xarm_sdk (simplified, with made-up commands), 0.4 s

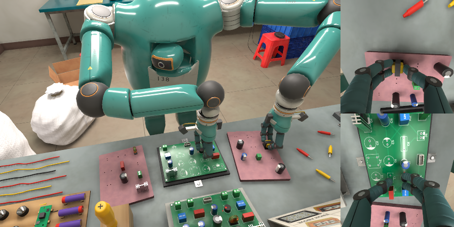R 416 39 46, 0 0 -100, -100 0 0, 19, tips 0 -19 146, 12 18 147, -12 18 147. L 424 276 35, 0 0 -100, 98 -19 0, 18, tips 0 19 145, 12 -17 146, -12 -16 147. Base. Camera 808 -127 594, -73 11 -67, 19 98 -4
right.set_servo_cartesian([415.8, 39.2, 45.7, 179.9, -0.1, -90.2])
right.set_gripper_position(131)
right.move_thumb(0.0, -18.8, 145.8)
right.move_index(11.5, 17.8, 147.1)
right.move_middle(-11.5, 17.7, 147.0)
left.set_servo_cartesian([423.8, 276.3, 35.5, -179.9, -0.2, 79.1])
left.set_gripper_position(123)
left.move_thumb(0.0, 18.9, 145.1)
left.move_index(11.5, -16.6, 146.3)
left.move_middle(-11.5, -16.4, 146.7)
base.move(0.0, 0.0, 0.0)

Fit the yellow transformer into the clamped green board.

right.set_servo_cartesian([414.8, 39.6, 53.2, 180.0, 0.0, -90.2])
right.set_gripper_position(149)
right.move_thumb(0.0, -18.7, 145.8)
right.move_index(11.5, 20.2, 148.3)
right.move_middle(-11.5, 19.8, 148.3)
left.set_servo_cartesian([424.8, 269.3, 55.5, -179.9, -0.2, 79.6])
left.set_gripper_position(22)
left.move_thumb(0.0, 2.3, 137.9)
left.move_index(11.5, -2.7, 141.3)
left.move_middle(-11.5, -2.4, 140.9)
base.move(-0.1, 0.0, 0.0)
